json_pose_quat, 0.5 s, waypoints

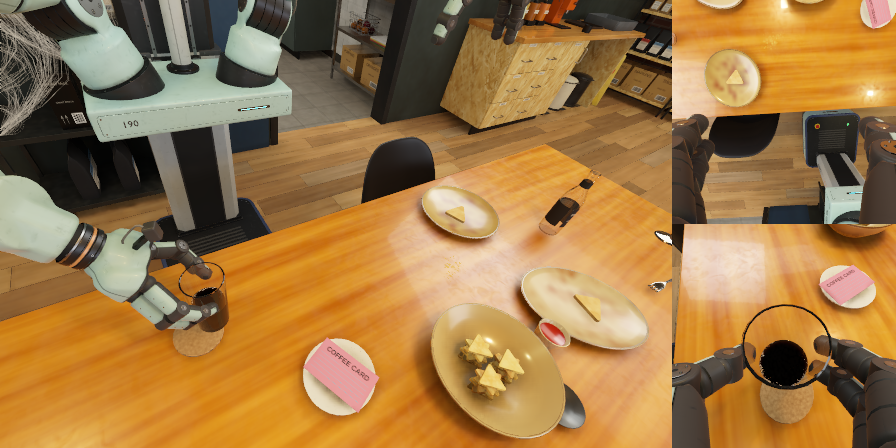R 664 -158 882, 19 64 -74, 96 -29 0, 59, tips 0 -42 176, 15 41 178, -15 39 178. L 611 404 1268, 0 0 -100, 0 -100 0, 152, tips 0 92 177, 15 -91 178, -15 -91 178. Camera 1024 -175 1383, -56 45 -69, 52 84 13
{"right": {"position": [0.664, -0.158, 0.882], "rotation": [0.215, -0.748, -0.558, -0.288], "gripper": 0.059, "thumb": [0.000, -0.042, 0.176], "index": [0.015, 0.041, 0.178], "middle": [-0.015, 0.039, 0.178]}, "left": {"position": [0.611, 0.404, 1.268], "rotation": [0.000, 1.000, 0.000, 0.000], "gripper": 0.152, "thumb": [0.000, 0.092, 0.177], "index": [0.015, -0.091, 0.178], "middle": [-0.015, -0.091, 0.178]}}

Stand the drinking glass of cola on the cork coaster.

{"right": {"position": [0.665, -0.189, 0.860], "rotation": [0.215, -0.749, -0.558, -0.288], "gripper": 0.044, "thumb": [0.000, -0.020, 0.171], "index": [0.015, 0.023, 0.175], "middle": [-0.015, 0.022, 0.175]}}
